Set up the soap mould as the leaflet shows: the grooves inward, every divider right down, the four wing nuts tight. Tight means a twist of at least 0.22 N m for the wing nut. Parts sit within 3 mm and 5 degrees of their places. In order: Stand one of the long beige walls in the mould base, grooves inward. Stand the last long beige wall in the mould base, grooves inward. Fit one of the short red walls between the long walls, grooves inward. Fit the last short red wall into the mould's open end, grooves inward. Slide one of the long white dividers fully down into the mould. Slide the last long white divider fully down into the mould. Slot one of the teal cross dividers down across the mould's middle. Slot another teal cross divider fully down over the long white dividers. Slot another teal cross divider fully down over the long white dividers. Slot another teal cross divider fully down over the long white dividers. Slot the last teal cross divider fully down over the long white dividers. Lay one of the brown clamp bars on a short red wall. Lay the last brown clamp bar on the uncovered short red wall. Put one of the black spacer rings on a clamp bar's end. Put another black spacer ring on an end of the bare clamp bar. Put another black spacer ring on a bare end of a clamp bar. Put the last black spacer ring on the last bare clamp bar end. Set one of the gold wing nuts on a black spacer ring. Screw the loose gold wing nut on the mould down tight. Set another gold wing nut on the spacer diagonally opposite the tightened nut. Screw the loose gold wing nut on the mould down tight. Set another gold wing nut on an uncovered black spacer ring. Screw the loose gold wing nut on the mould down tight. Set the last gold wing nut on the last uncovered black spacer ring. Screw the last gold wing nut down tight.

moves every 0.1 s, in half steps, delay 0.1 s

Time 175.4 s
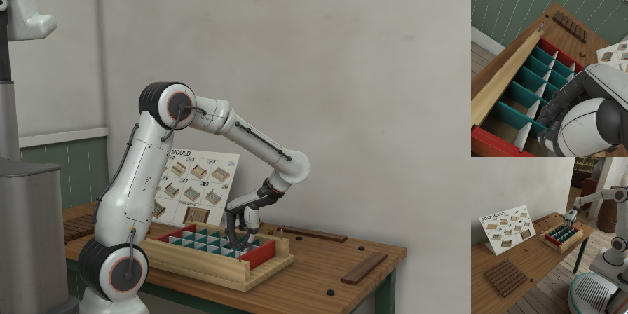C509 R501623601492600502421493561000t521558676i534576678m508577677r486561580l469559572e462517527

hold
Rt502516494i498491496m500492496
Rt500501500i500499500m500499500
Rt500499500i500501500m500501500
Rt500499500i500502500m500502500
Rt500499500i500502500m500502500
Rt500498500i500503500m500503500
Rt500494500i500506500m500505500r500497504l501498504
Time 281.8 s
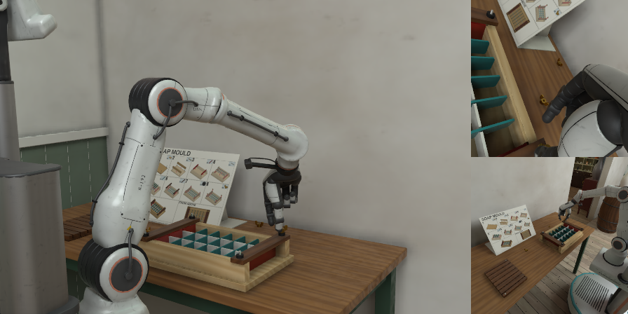C509 R526609619501600501487499599024t517532677i526594678m505562605r486557594l470555584e458515525

R534500529501476503500t502508499i500501500
R545498500502476501500t497508499m499500500
R542498475503476499500t495506499i500501500
R522500455501476498500t494502500i501500500m498500500
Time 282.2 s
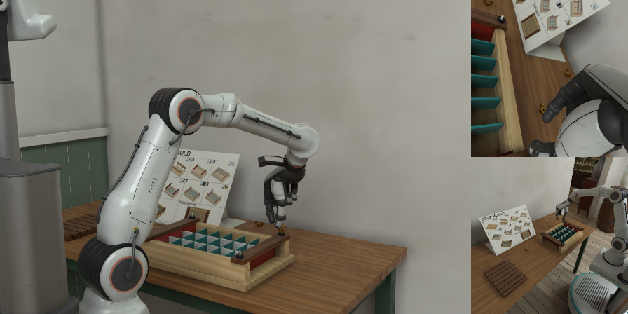C509 R530610625499600500469500595016t527540677i527594678m505562605r486557594l470555584e468521532

R497502446500476500500t495498500
R471500453499478502500t497494501
R454502472497478501500t500492501
R445502500497478501500t504492502m499500500
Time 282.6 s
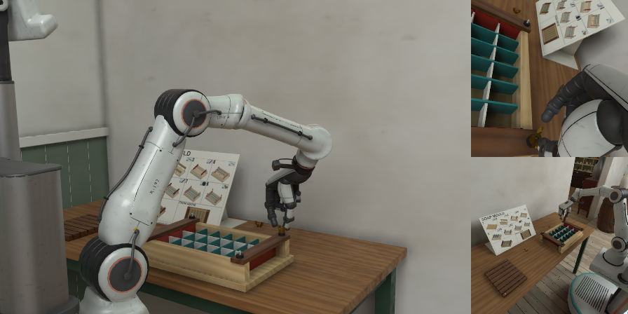C509 R530609616500600502453498588011t516545675i528594678m503562605r486557594l470555584e469520530

R452502523498476503500t507496501i500501500m498500500
R476502541498476503500t507502500
R502500544499478502500t505506499i501500500
R527500532499478502500t499508499
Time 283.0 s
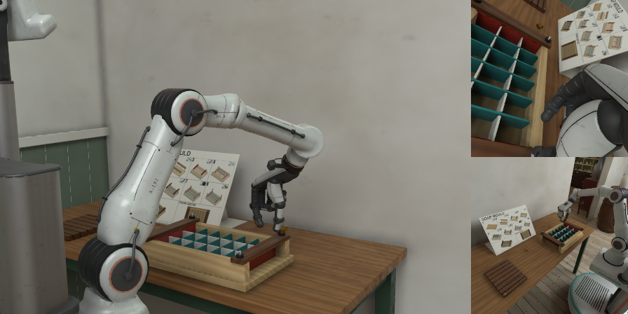C509 R522610619500600501438499578025t524532678i529594678m502562605r486557594l470555584e469521533

R543500511499476502500t495507499
R545500482500476500500t493504499
R534500458500476500500t494499500i499500500
R509500446500476500500t495496501
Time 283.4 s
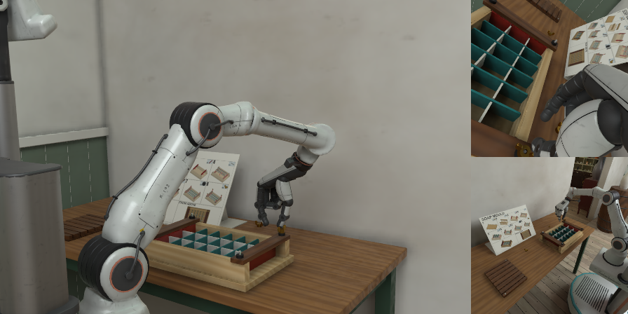C509 R529610621499600501423499564011t522545675i530594678m502562605r486557594l470555584e479530540

R485502450498476499500t498493502
R472500463497476501500t502493502
R477498480496480502500t506494501
R503488495500490504500t509499500
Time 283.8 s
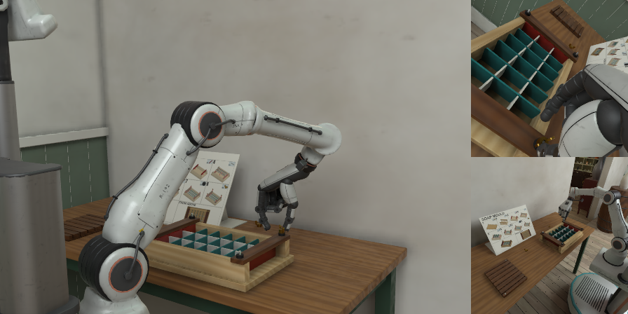C509 R527609613500600502414499551019t513537677i530594678m502562605r486557594l470555584e477528538

R525478502500498507500t509502500
R529476502t507504500
R519484503t500503500
hold
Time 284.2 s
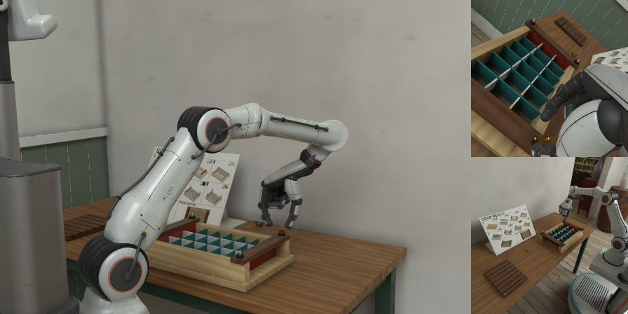C509 R530606613496600502412496547020t523537677i530594678m502562605r486557594l470555584e481532540

hold
R500498500t499501500i499504500
Rt499507500i499498500
Rt500512500i500493500
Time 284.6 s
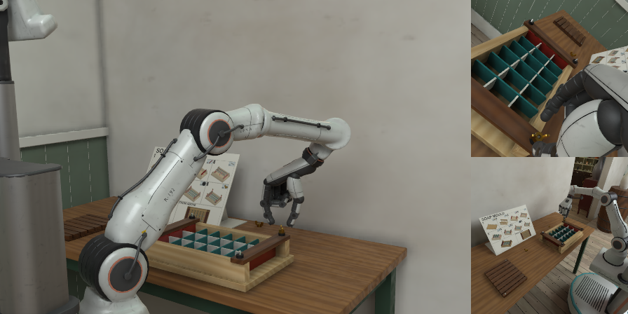C509 R531605613496600502412496547018t522539677i530595678m502562605r486557594l470555584e482533540

Rt500511500i500492500r499500500
Rt500505500i500491500
Rt500503499i500491499
Ri499499499
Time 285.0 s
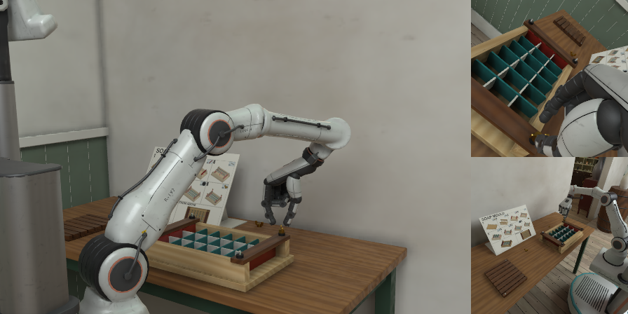C509 R531605613496600502412496547004t522550677i531590679m501561604r485557594l470555584e482533540

Rt500507498i499497498m499500499r500500498l501500499
Rt499500500i499498500m499500501r501500500l501500500
Ri500499501
Rt500497501i500500501r500500501
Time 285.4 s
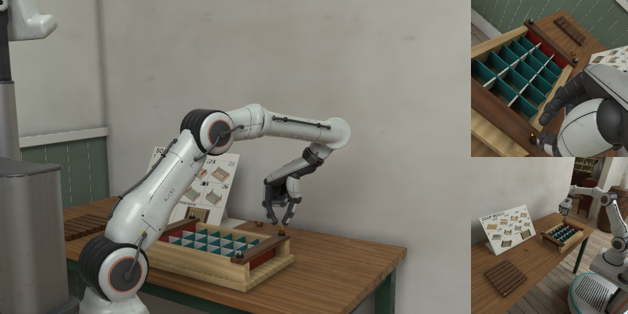C509 R531605613496600502412496547000t522555675i530584677m501561604r485557593l470555584e482533540

Ri500497500
Rt501503499i500496498m500501500r499500499
Rt500499500i499500499r499500500
Rt500499500i499501499
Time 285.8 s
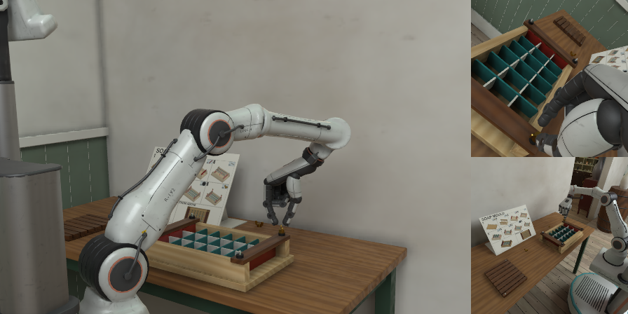C509 R531605613496600502412496547000t522553676i531582678m501562605r485557594l470555584e482533540

Rt500505499i500495499m500500498r500500498l500500499
Rt501513496i502488496m500499495r500500496l501500496
Rt501516495i502485495r500500496l502501496
Rt501511496m500499495r500500496l502501496
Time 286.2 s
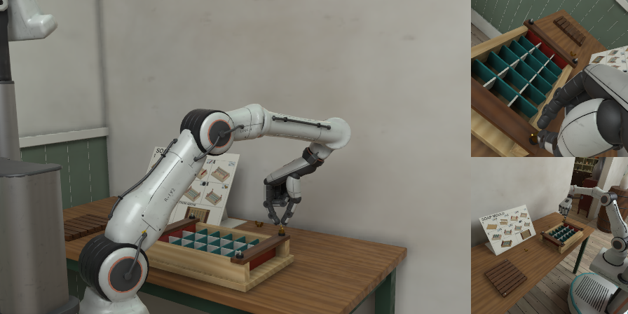C509 R531605613496600502412496547000t522560674i532576675m501561602r485557591l469556582e482533540

Rt501503499i499498500m500499495r500501496l501501496
Rt500495501i497506502m500500495r500501496
Rt499493502i496508502m500500495r500501496l500501497
Rt500495502i498505502m499501497r500501497l500501497
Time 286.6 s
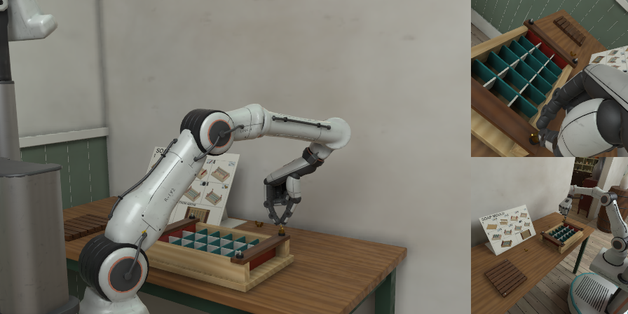C509 R531605613496600502412496547000t522559674i532577676m502561596r485557586l470557577e482533540

Rt501504499i499496499m499502498r500502498l501501499
Rt501512496i500487496m499502498r500502498l501500499
Rt499495501i497505501m500500502r500500501l501499501
Rt499492502i497508502m499499512r500498510l501497509
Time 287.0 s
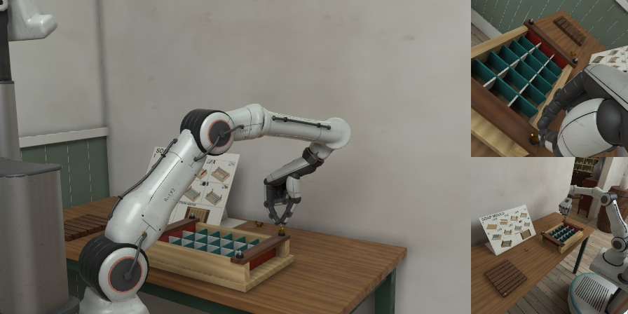C509 R531605613496600502412496547000t522561674i531575676m501563593r485560584l469558575e482533540

Rt500496502i498504501m499499510r500498508l501498507
Rt501507499i501493498m500500503r500500502l501500502
Rt502515496i503485495m500500496r500500496l501501496
Rt501513495i502487495m500499495r500500496l502501496
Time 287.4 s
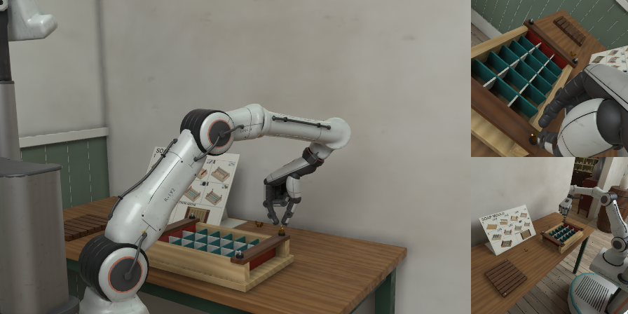C509 R531605613496600502412496547000t522559675i530579677m501561601r485558590l469556581e482533540

Rt499491502i498506502m499500506r500499504l501499504
R498504499t499493502m499501506
R497512498m500501502r500500501l500500502
R497514498500502500500t501503499i501498499m500501497r500501496l501501497
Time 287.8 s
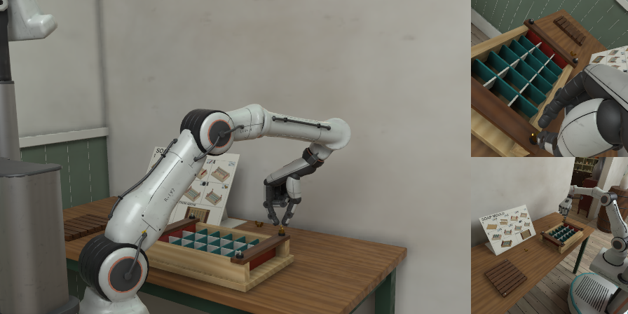C509 R531606613496600502412496547000t521555676i530582678m501561603r485557593l470555584e482533540

R498512499502506501500t501509497i502492497m500499495
R499508497503518499500i502492497m500499495r500500496l501501496
R499506497501530498500t501509497i501494498m500499495r500501496l501501497
R497504498500536500500t503509497i501495498m500500495r500501496l501501497
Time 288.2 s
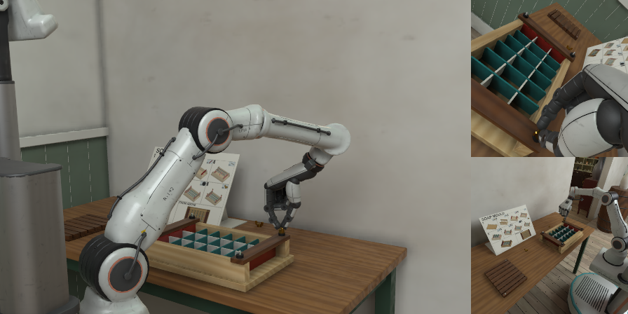C509 R531609613497600502417496555000t520560674i532575675m502561598r485558588l470557579e482531539

R496504500500538500500i500495498m500500495r500501496l501501497
R496502500502530501500t503506498i498497499m501500496r500501496l500501497
R494500498503520499500i496498499m502501497r500501496l500501497
R495500497501516498500i496498499m503501497r500501497l500501497
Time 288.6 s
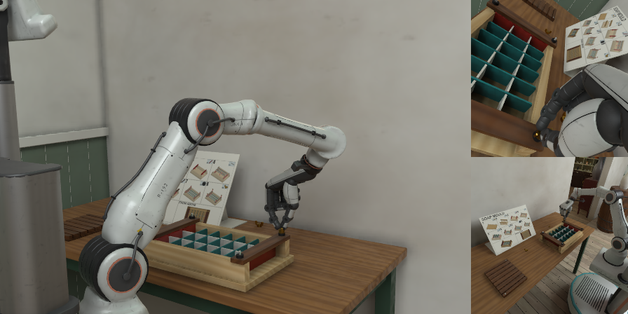C509 R531609613497600503433496574000t518562673i531574675m503561592r485559582l469558574e476525534

R497500498501514498500t504506499i496498499m503502498r500502497
R497500498502512501500m503502498
R497500498502512501500i497497499
R497500498500520500500t505504499i498498499r500501499
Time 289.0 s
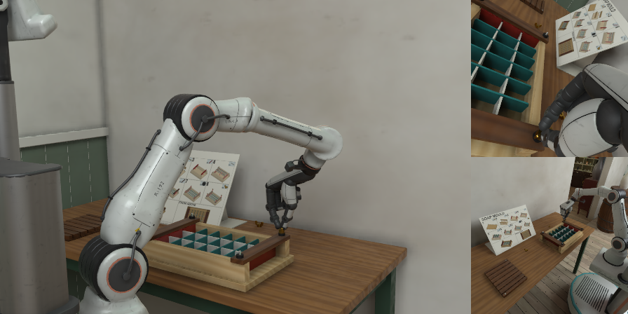C509 R531609613497600503440496580000t517562674i527576675m506564590r485561580l469559572e474524532

R496500500500532500500t505502500i498499500m501500500
R497500498501538498500t505501500i498501500
R498500499501538498500t506500500m501500500
R498500499501532498500t506497501i499502501
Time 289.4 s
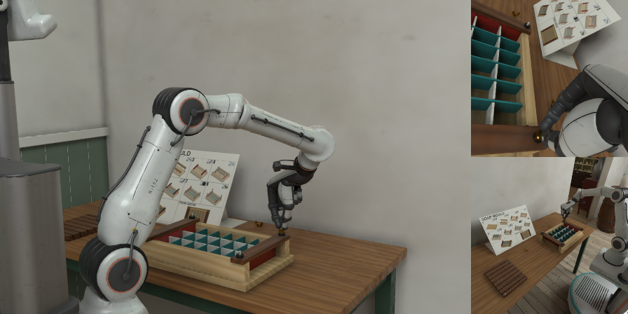C509 R531609613498600503460496591000t516562674i525576676m508564589r486561579l469559572e469520528

R498500499501520498500t506496501i499503501m501500501r500500501
R498500499501514498500t506498501i498501501l501500501
R498500499501512498500
R499500497501512498500t506501500i499500500r500500499l501500500
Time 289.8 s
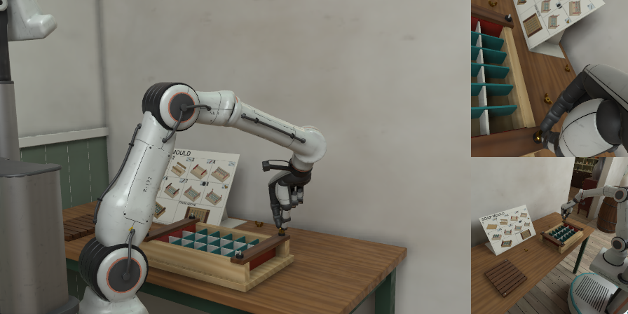C509 R531609614498600503474496597000t516560674i524576676m509564590r486561580l469559573e464517525

R501500498501514498500t506500500i499501500m500500499
R501500498500522500500t506499501i499502501
R499500497500530500500i499502501
R499500497501536498500t506500500i499501500
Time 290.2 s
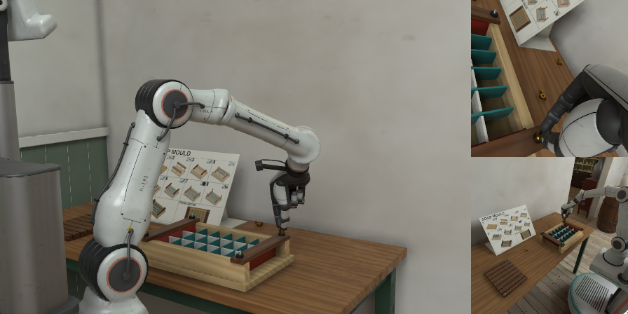C509 R531609614499600503488496599000t515560674i524576676m509564589r486561580l469559572e461515524

R499500497501538498500t506499501i499502500
R499500497501538498500t506498501i499503501m500500501
R501500498501540498500t507499501i500501501r500500501l500500501
R501500498499538497500t507501500
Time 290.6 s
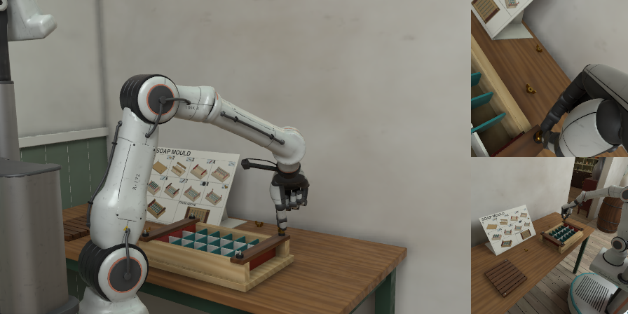C509 R531609614499600504520496598000t515560674i524576676m509564590r486561580l469559573e452512519

R499500497499538497500t507500501r500501500
R499502497499538497500t507499501i499502500l501500500
R499502497498538499500t507498501i499503500r500500499
R501502498498538499500t507497502i499504501m500500502r500499501l501500501
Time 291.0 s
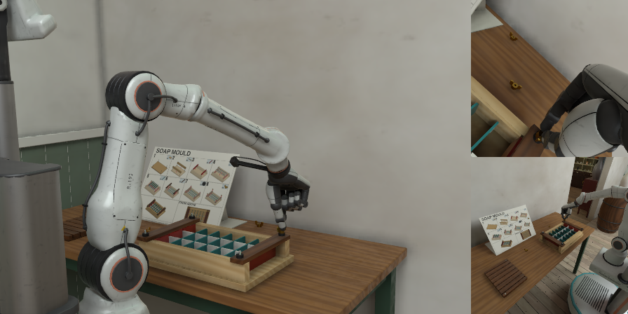C509 R531609614501600503544497590000t515560674i525576676m509564590r486561580l469559573e447511517

R501502498500538500500m500499503r500499502l501499502
R499502497501536498500t508501500i499500500m500499502
R499502497499536497500t508501500m500500499r499500499l501500500
R501502498498536499500t508499501i499502501l500501499
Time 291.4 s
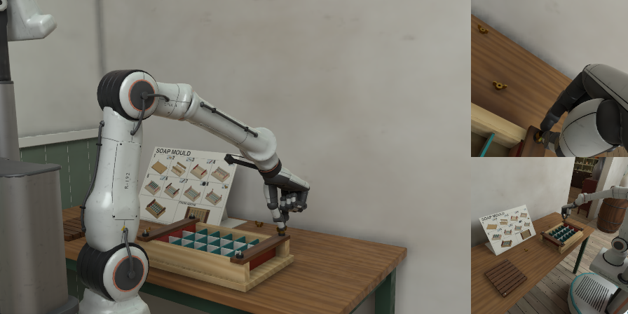C509 R531609614501600503567497574000t514560674i525576676m509563593r486560582l469558575e444510515

R501502498497536501500
R500502496498538499500t509500501i499501500m500500499l500501499
R499504497498538499500t509499501i498502500r500501499
R500502496498538499500t509497502i498504501l501500500
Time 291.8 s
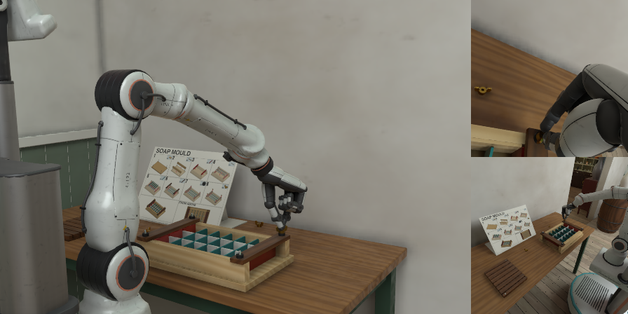C509 R531609614502600503585497553000t512560674i525576676m509563591r485560581l469559573e443510516

R502502497498540499500m500500501r500500501l501499501
R502502497498538499500t511498501i499502501m500500502
R500502496497530501500i498503501r500499501
R502502494497520501500t512498502i498504501l501500501
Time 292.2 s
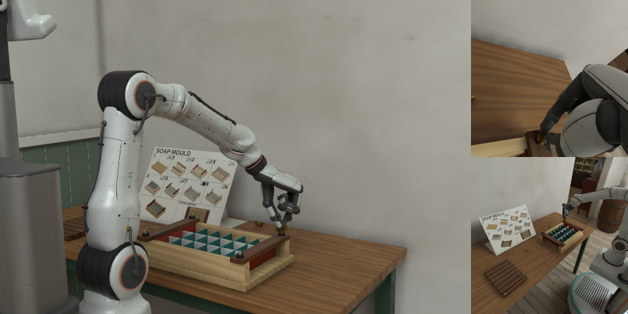C509 R532609614503600502596497529000t510559673i525575676m509563592r486560582l469558574e443511518

Ri499503501r500499501
R500502493498506499500t512500502i499502501r500500499
Rm500500499l500500499
Rt512498501i498504501
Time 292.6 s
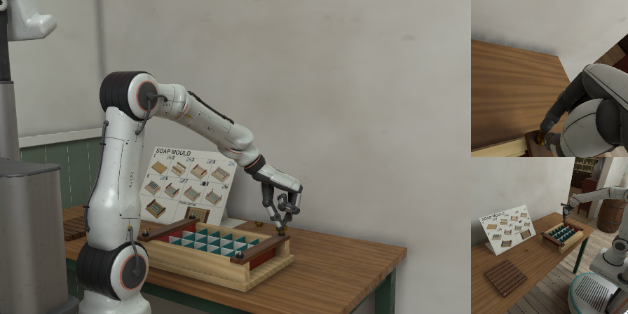C509 R532609614503600502597496523000t509559674i525575676m509563592r486560582l469558575e444511520

R499502494497506501500t512496502i498505501m500500501r500500501l501500501
R499504494497516501500i498506502m500499503r500499503l501499503
R499502494500524500500m500499504r500499504
R499502494500528500500t513500502i499502501m500499502r500500501
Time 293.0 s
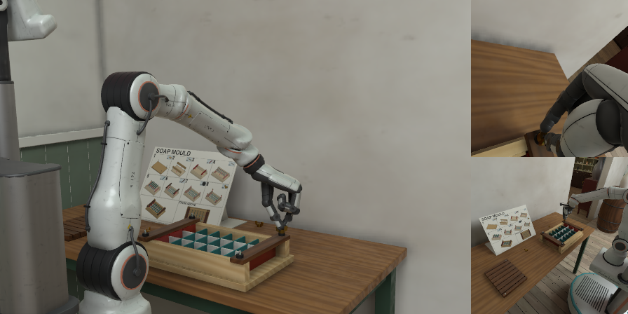C509 R532609614503600501599496517000t509559673i525575676m509563594r486559584l469558576e444511521

R499504494497530501500t513499502i498503501m500500499r500501499l501501499
R499504494497530501500t513498502i498504501r500501498
R499504494499526502500t514496502i498505501r500500499
R497504493499516502500t514495503i498506502m500500501r500499501l500499501
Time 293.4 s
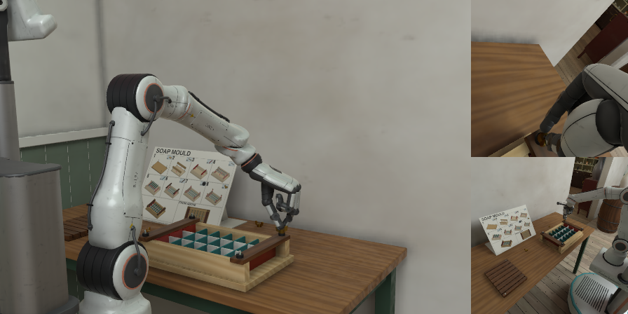C509 R532609614504600501600496496000t507560673i525575676m509563594r486560583l470558575e446513526

Ri498507502m500500503r500499503l500499502
R497502493t514497503i498505502l501499502
Rm500500501r500500501l501500501
R497504493499498502500t514496503i498506502
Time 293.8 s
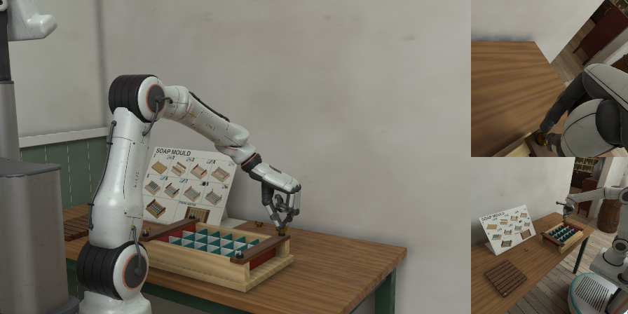C509 R532609614504600500600496494000t507560673i525575676m509563596r486559586l470557577e446513527

R497504493499484502500t514495503
R497504493498472499500t514494503i498507502m500500502r500499501l500500501
R497504493500466500500m500500503r500499502l500499502
R497504493500466500500t512494503i498508502m500499503r500499503l501499503
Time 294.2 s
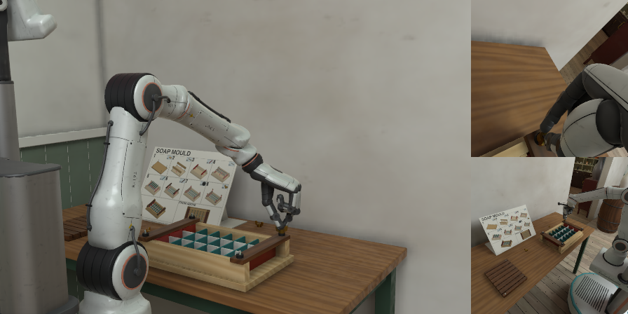C509 R532609614504600500599496511000t509559673i524575676m509562597r486558586l469557578e445512524

R499504494500466500500m500499503
R499502494500464500500i498507502r500500502l501500502
R500502496500464500500t510495502i499505501
R499500497502466501500t508496502
